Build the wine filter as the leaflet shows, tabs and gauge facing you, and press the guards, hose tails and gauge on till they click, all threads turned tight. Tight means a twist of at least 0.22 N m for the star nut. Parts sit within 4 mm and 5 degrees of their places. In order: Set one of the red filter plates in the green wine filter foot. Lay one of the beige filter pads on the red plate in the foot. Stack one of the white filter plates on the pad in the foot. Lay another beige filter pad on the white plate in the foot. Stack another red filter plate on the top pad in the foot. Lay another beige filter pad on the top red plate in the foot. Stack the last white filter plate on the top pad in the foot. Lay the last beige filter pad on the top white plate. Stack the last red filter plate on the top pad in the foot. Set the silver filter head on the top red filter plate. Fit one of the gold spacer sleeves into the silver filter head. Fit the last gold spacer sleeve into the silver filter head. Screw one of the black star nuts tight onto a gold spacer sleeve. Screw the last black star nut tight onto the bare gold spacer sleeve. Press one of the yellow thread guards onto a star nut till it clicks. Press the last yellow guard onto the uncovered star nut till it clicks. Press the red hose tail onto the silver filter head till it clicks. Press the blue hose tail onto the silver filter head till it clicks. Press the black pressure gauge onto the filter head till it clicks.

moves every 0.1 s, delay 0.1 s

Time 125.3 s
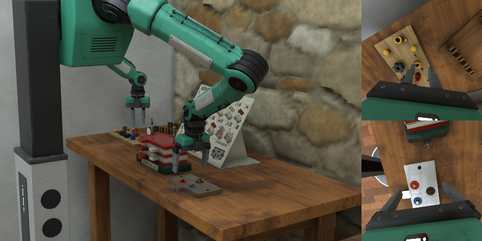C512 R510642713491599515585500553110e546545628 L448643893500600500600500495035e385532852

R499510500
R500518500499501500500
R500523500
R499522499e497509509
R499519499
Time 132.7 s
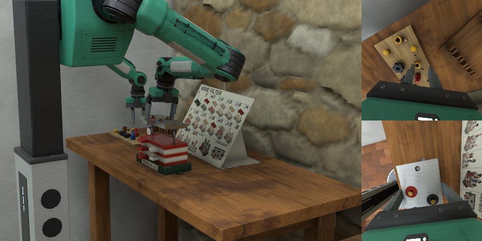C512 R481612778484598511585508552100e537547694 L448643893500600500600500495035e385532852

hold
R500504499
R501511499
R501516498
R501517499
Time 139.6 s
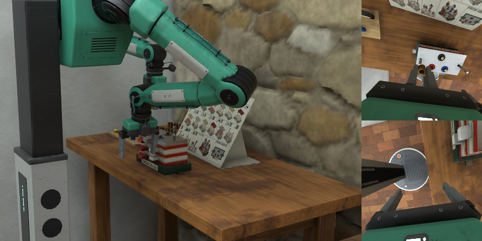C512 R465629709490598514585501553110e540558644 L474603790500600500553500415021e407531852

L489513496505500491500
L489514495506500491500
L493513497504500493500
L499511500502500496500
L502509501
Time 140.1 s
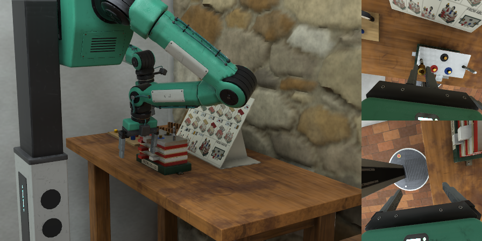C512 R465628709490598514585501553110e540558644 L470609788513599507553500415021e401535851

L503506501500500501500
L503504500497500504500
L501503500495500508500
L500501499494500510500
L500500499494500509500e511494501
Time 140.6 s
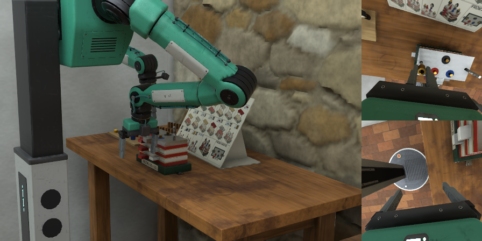C512 R465629709490598514585501553110e540558644 L471613789508600504553500415021e403536851

hold
L500499499499500502500
hold
hold
L500505500499500501500
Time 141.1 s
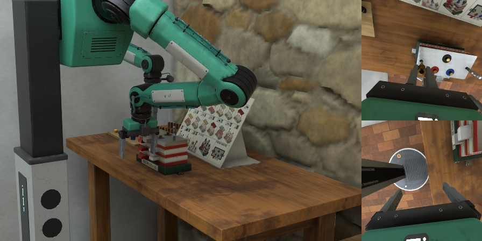C512 R465629709490598514585501553110e540558644 L471614789499600499553500415021e406535851

L501512501499500502500
L501517501498500503500
L502519501498500503500
L502516501
L502511501
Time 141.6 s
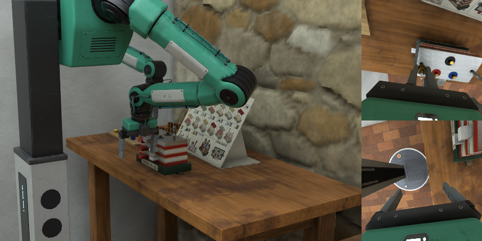C512 R465628709490598515585500553110e540558644 L471620789494600495553499415021e407537849

L502505501
hold
hold
L501501501502500498500
L500502500502500496500
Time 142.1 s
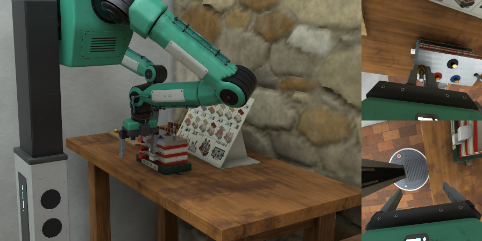C512 R465629709490598514585500553110e540558644 L471623789494600495553499415020e407539849

L499503500502500496500
L498503499502500497515
hold
hold
hold
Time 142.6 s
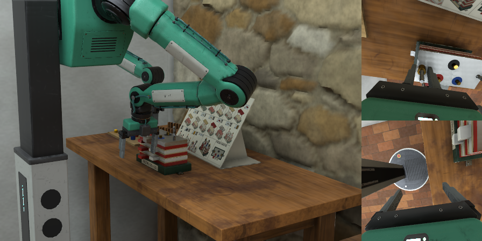C512 R465629709490598514585501553110e540558644 L471625789499600499553499415035e406540848

L500498499
L500491499
L499481499
L499467500
L497457503e497479509
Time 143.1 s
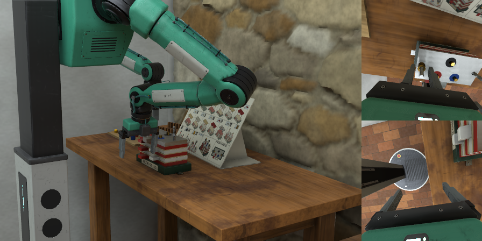C512 R465629709490598514585501553110e540558644 L471620789499600499553499415035e406538849

L494460513500502500500
L490471525500503500500
L486488539500503500500
L483503549500504500500
L482512553500504499500
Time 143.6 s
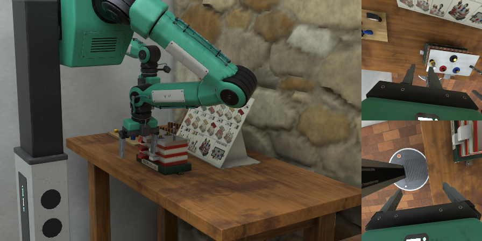C512 R465629709490598515585501553110e540558644 L467606803499600499549499413035e395527854

L482515552501504499500e467484502
L482516552501504500500
L482516552501504500500
L482517552501504500500
L482516551500505500500
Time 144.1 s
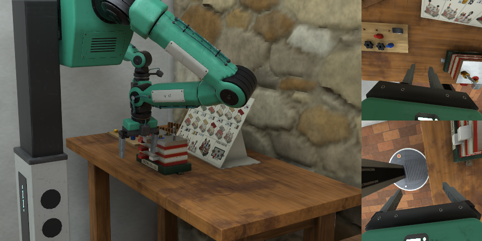C512 R465629709490598514585501553110e540558644 L458614829500600499543500410035e377519855

L482516551500505500500
L482516551501504500500
L482516551501504500500e494497499
L481516551501504500500e499498500
L482516552501504499500e501501500
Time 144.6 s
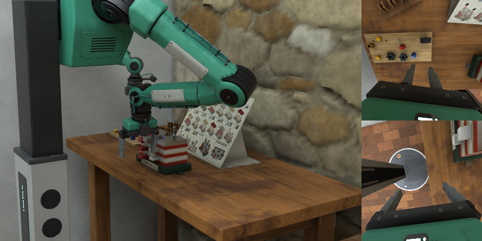C512 R465628709490598514585501553110e540558644 L447624860499600499534499406035e371517854

L483516551501505499500e504505500
L482516551501505500500
L482516551501504500500
L482515552501504500500
L483515551501505500500
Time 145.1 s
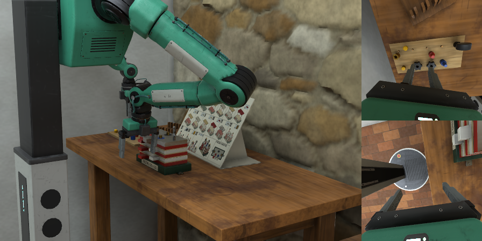C512 R465628709490598514585501553110e540558644 L438634889500600500527500404035e373520854

L484516546501504500500
L486516539501503500500
L491514526501503500500
L495512513
L498509504
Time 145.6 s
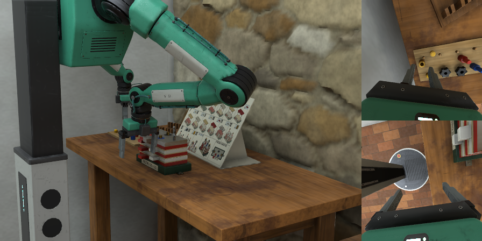C512 R465628710490598514585501553110e540558644 L431643910500600500520500402035e382530853

L499505500
L500501499
hold
L500499498
hold
hold
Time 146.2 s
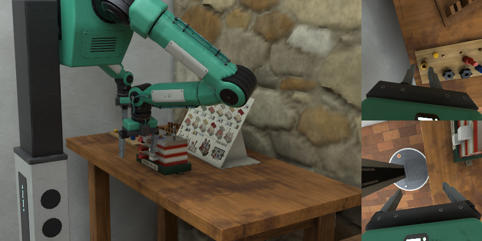C512 R465629709490598514585501553110e540558644 L430645911500600500520500402035e385533852

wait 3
L500498498
Le505498501
hold
hold
L500498498
hold
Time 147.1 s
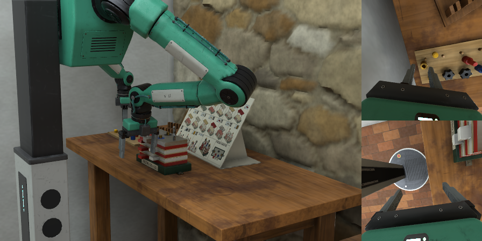C512 R465629709490598514585501553110e540558644 L431645910500600500520500402035e386532852

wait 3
L499501497
L499504496
L499509495
L500513495
L500513496
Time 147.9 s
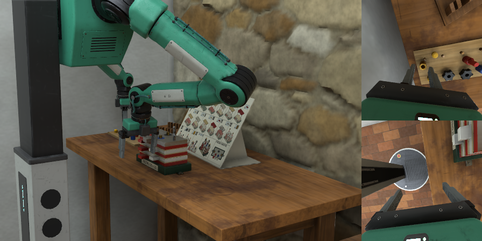C512 R465628709490598514585501553110e540558644 L430647910500600500520500402035e386533852

L499511497
L499508498
L499503499
L500500499500500499500
L500499498
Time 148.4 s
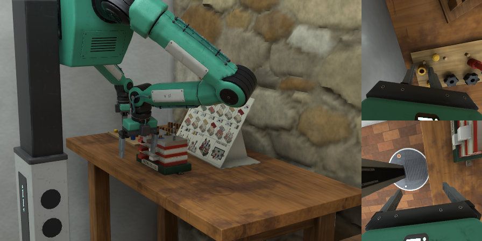C512 R465629709490598514585501553110e540558644 L430653909500600500520500402035e389538850

hold
L500498499500500500465
hold
hold
hold
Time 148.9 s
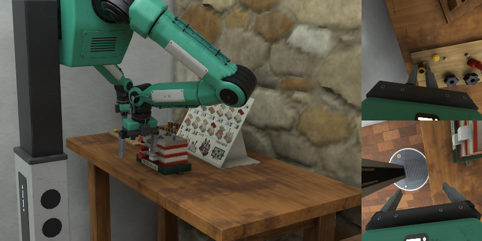C512 R465628709490598514585501553110e540558644 L430654909501600500520500402021e389538850

L499498498
hold
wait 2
L500492499
L500484498
L501474494500499500500
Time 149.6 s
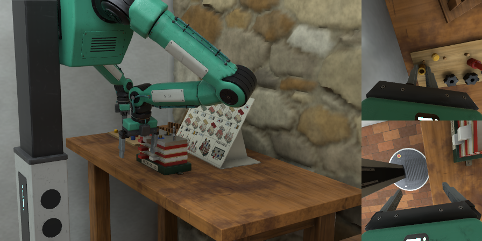C512 R465629709490598514585501553110e540558644 L430653909501600500520500402020e388537850

L503468489
L508468477500499500500
L514473464500498500500e481475505
L518477454499497500500e486479504
L520480450499497500500
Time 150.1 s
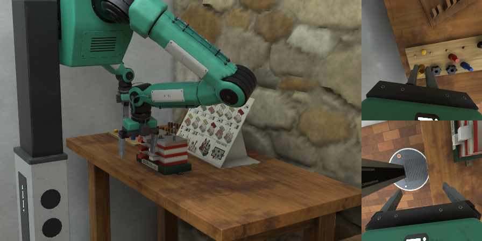C512 R465629709490598514585501553110e540558644 L434639900501600501522500403020e377524853

L521481449500497500500
L520482449500497500500
L520482449499497500500
L521481449499497500500
L521481448499496500500
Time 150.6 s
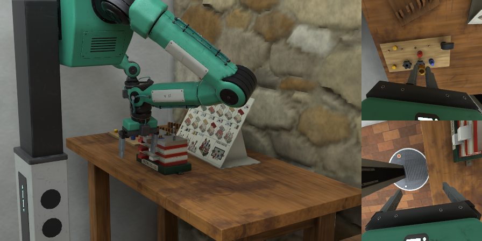C512 R465628709490598514585501553110e540558644 L445629873501600500528500404020e372518854

L520482449500496500500e508499502
L520482449500497500500e512499503
L521481448500497500500
L520482449499497500500
L520482449499497500500
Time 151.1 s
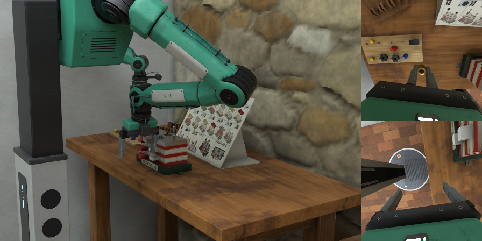C512 R465629709490598514585501553110e540558644 L456619846501600500534500406020e375517855

L520482448500497500500
L520481449500497500500
L520481449500497500500e532509500
L520482449500497500500e535508500
L521483448500497500500e540510498
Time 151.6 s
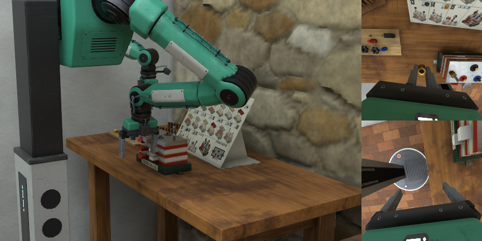C512 R465628709490598514585501553110e540558644 L467609819501600500540500408020e387522855

L521484448499497500500
L520488448499497500500
L520492448500496500500
L521495447500496500500e550518485
L521496446500497500500e552517481
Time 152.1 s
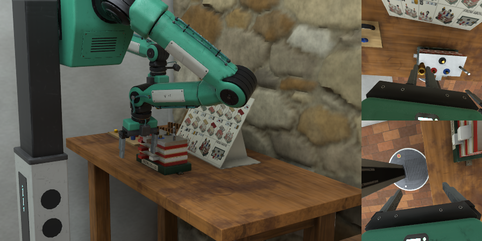C512 R465629709490598514585501553110e540558644 L479603792501600500545500411020e410529852

L521497447500497500500e551517477
L521497447499497500500e549517474
L520497449499497500500e546515472
L517498454500497499500
L512501466500498499500
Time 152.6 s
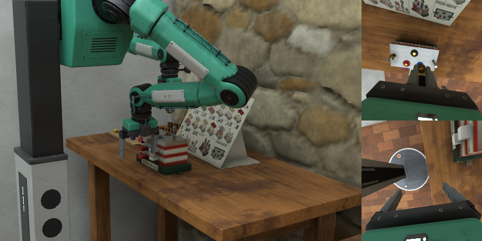C512 R465629709490598514585501553110e540558644 L490601764500600500551500414020e437538840

L507504479
L503504490
L500504498
hold
L498500500500499500500
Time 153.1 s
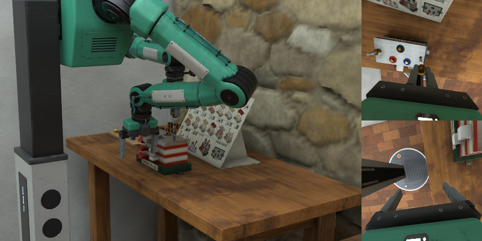C512 R465629709490598515585501553110e540558644 L495603753501600500552499415020e445543832

hold
hold
hold
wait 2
L499500501
hold
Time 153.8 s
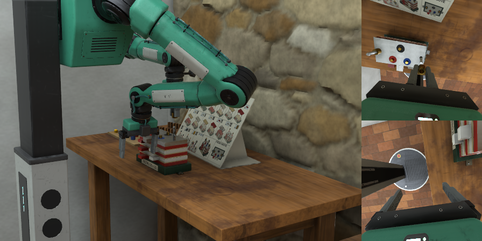C512 R465629709490598515585501553110e540558644 L494603753501600500553499415020e445543832

hold
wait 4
L497503499502500497500
L495507498505500493500
L494511497506501491500
L495512497506501491500
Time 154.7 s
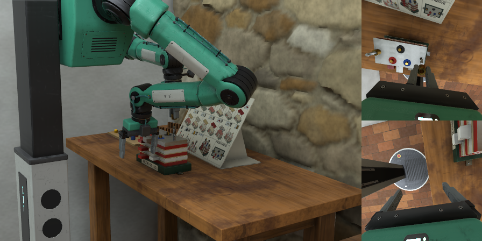C512 R465629709490598515585501553110e540558644 L494605753505600503553500415020e444544832

L497511499504500493500
L501510501
L503508503
L503506502500500501500
L501503501497500504500
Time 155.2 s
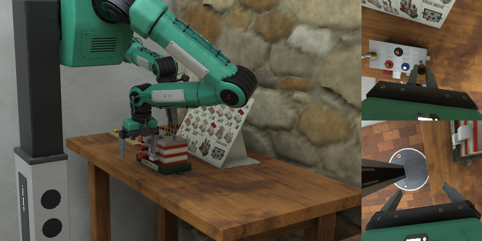C512 R465629709490598515585501553110e540558644 L493611753515599509553500415020e443547831

L500502500494500508500e501496502
L499501500494500510500
L499501500495500509500
L499500500497500505500
hold
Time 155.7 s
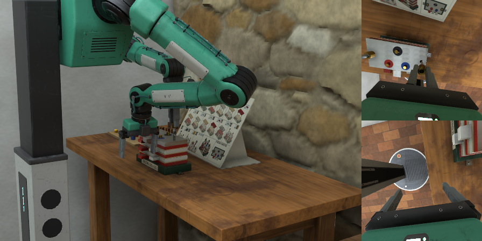C512 R465629709490598515585501553110e540558644 L494613754502600501553500415020e443546831

hold
L500505500499500501500
L501512500498500503500
L501517501498500503500
L502519502498500502500
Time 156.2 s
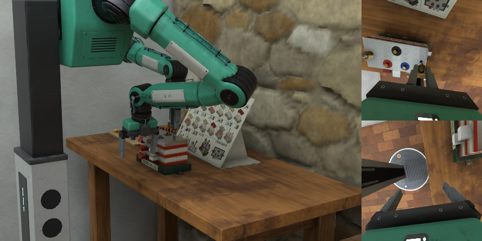C512 R465628709490598515585500553110e540558644 L494616753498600498553500415020e443547830

L503517502499500501500
L502511501
L502505502
hold
hold
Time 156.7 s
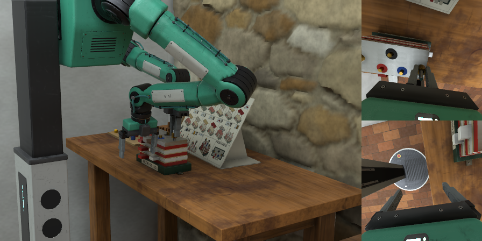C512 R465628709490598515585500553110e540558644 L494623753495600496552499415019e442550829

L501502502501500498500
L500503501502500497500
L499504500503500496500
L499503499502500496515
hold
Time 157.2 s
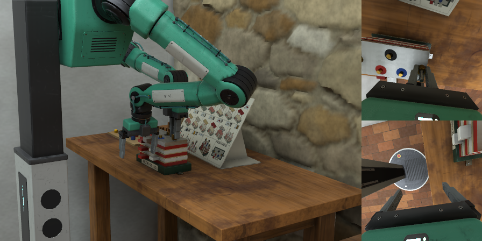C512 R465629709490598514585501553110e540558644 L494624754499600499552500415019e442551828

L498500500
hold
L498498500501500500500
L499491500e504494502
L499482499e505490504
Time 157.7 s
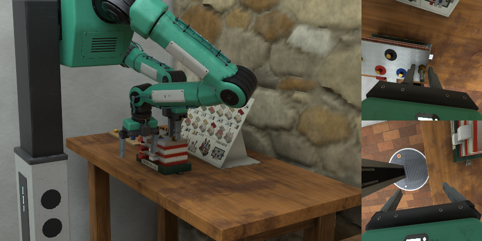C512 R465629709490598515585501553110e540558644 L494624754500600500552500415034e441552829

L499468500500499500500e504486507
L497457503500498500513e502483510
L493460513500492500500e493483516
L487471523500485500500e482486520
L481484537500478500500
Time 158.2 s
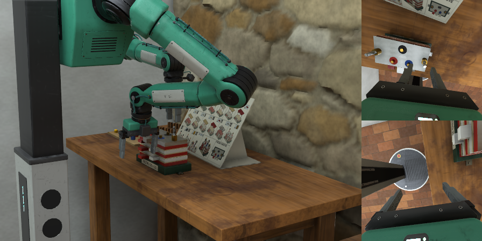C512 R465629709490598515585501553110e540558644 L492607757500600500559500420047e442544833

L476494547500473500500
L474499551500470500500
L474499551500470500500
L475500550500470500500e448486519
L475501550500469501500
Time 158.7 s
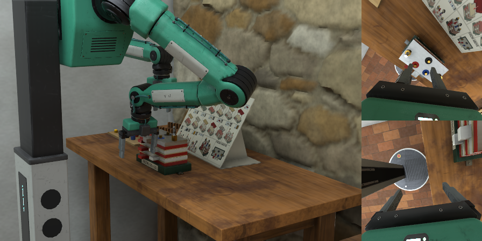C512 R465628709490598514585501553110e540558644 L480604783501600499591499459047e417540846

L475503549500470501500
L475508548500471500500
L476513548501471500500
L476517548501471500500e462487503
L477519547500472500500e466486502
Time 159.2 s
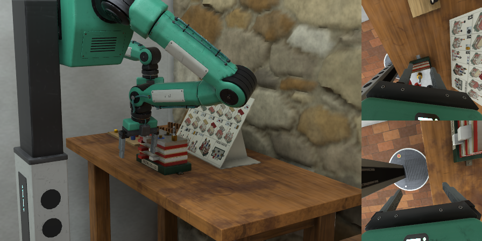C512 R465629709490598514585501553110e540558644 L467609810500600500599500515047e389532852

L477519546500472500500
L477519546501472500500
L477519547501472500500
L477519547500472500500
L477519547500472500500
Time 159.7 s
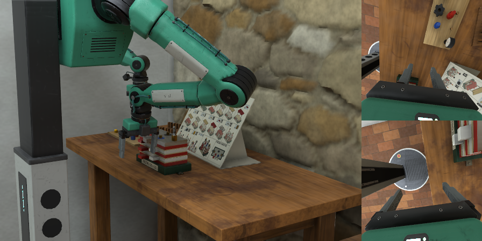C512 R465628709490598514585501553110e540558644 L455620836500600500578500563047e373526852

L477519546501471500500
L477519546501471500500
L477519546501472499500e494497499
L477519545501473499500e499499500
L480521541500475500500
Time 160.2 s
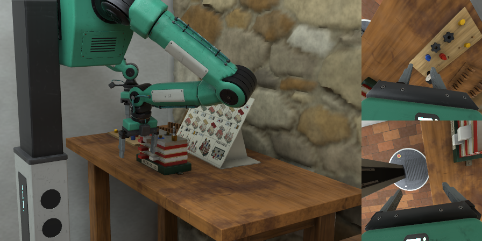C512 R465628709490598514585501553110e540558644 L442631862500600500535500594047e366524851

L483525533500479500500
L489524521501487500500
L494521510501493500500
L498514503
L499507500
